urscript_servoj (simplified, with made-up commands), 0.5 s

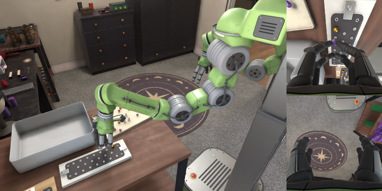R joints -11 -52 91 80 105 165 26, 362 -141 61, 0 0 -100, 0 100 0, 126, tips 18 -74 147, 18 74 147, -18 74 147, -18 -74 147. L joints 59 1 57 62 125 135 55, 325 646 64, 6 25 -97, -97 23 0, 9, tips 18 13 146, 18 -12 146, -18 -6 144, -18 7 144. Torso joints 624. Base. Camera -209 836 705, 63 -51 -59, -65 -76 -4
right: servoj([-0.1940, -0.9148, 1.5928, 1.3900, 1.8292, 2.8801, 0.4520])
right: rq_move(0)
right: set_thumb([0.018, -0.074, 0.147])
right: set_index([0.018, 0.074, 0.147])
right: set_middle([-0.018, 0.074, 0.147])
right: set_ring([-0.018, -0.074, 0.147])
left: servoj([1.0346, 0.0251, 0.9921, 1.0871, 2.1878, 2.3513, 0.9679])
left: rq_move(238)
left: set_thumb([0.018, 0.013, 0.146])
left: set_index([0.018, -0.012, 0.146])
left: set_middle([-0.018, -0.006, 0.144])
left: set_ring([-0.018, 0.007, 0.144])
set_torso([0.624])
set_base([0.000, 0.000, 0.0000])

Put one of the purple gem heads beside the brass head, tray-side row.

right: servoj([-0.1950, -0.9149, 1.5930, 1.3897, 1.8284, 2.8801, 0.4525])
left: servoj([1.0404, 0.0366, 0.9828, 1.0793, 2.1935, 2.3408, 0.9618])
left: rq_move(255)
left: set_thumb([0.018, 0.007, 0.144])
left: set_index([0.018, -0.005, 0.144])
left: set_middle([-0.018, -0.005, 0.144])
left: set_ring([-0.018, 0.005, 0.144])
set_base([0.000, 0.000, -0.0002])
